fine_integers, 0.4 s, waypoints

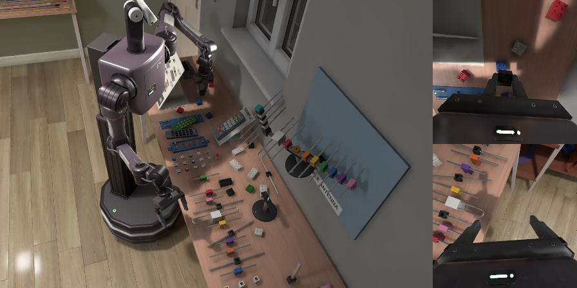R 436 -399 109, 45 -19 -88, -39 -92 0, 110. L 196 438 99, -3 0 -100, 77 63 -2, 30. Base. Camera 797 -1141 1448, -20 66 -73, 92 37 9
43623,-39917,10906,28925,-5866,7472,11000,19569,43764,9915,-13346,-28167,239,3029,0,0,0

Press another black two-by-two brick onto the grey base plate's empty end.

43621,-39917,10887,28940,-5880,7465,11000,10253,55504,9333,-12659,-28601,40,2029,-21,10,0
